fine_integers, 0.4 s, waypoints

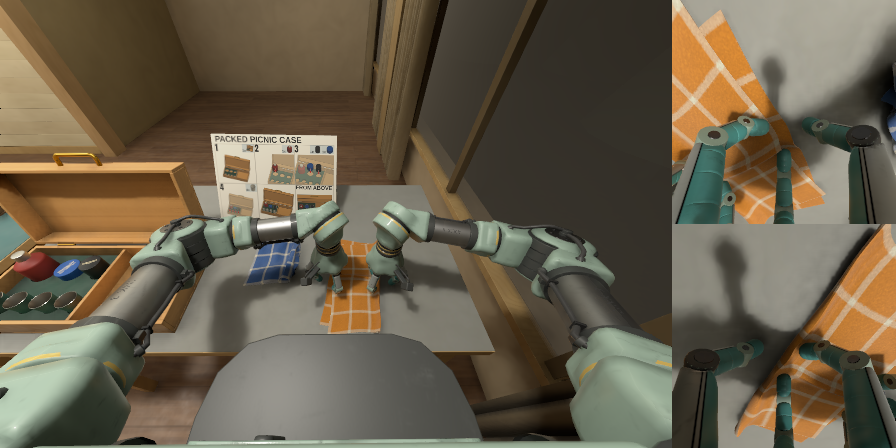R 436 -127 813, 0 1 -100, 11 99 1, 43, tips 0 -35 145, 23 14 144, -23 13 144. L 442 12 813, 0 -2 -100, 10 99 -2, 40, tips 0 31 144, 23 -14 144, -23 -13 144. Base. Head 0 46. Camera 105 -1 1390, 70 0 -72, -1 -100 0
43580,-12694,81323,-1681,-31361,-174,4321,0,-3454,14505,2331,1437,14433,-2337,1330,14389,44158,1209,81299,1622,31318,-274,4040,0,3117,14445,2347,-1398,14395,-2265,-1299,14377,0,0,0,-69,7991

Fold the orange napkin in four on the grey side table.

43593,-12316,80773,-1629,-31340,-389,2764,0,-2396,14375,1669,914,14226,-1725,1025,14269,44147,883,80954,1631,31328,-360,2677,0,2275,14326,1696,-970,14270,-1647,-978,14248,-1,-3,-3,-71,7991
